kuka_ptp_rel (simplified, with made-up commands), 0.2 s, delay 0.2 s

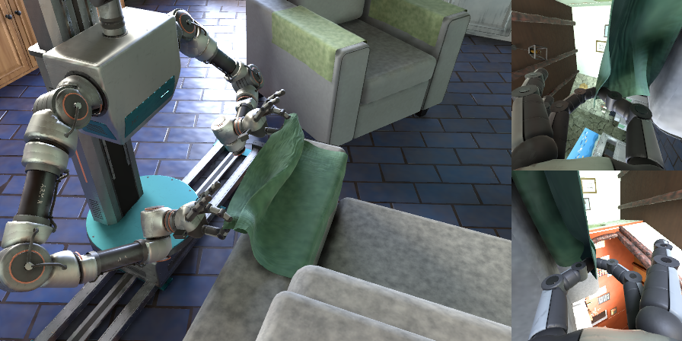R joints 28 62 -77 119 -81 -76 122, 515 -282 718, 91 1 41, -41 -1 91, 0, tips 0 -11 142, 23 87 141, 0 3 142, -23 87 141. L joints 30 39 -80 118 -80 -82 99, 505 152 727, 91 2 42, 42 1 -91, 0, tips 0 11 142, 23 -78 145, 0 -4 142, -23 -78 145. Torso joints 374. Base. Camera 843 -888 1476, -29 69 -66, 92 39 0

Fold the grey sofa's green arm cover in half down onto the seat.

R: PTP_REL {A1 4.56, A2 -2.16, A3 2.00, A4 4.67, A5 12.64, A6 1.53, A7 -10.34}
R: SET_thumb({thumb_x 0.0, thumb_y 1.0, thumb_z -0.1})
R: SET_middle({middle_x 0.0, middle_y -0.6, middle_z -1.0})
L: PTP_REL {A1 3.59, A2 1.18, A3 3.83, A4 5.51, A5 12.37, A6 -0.01, A7 -7.06}
SET_torso({t1 0.9})
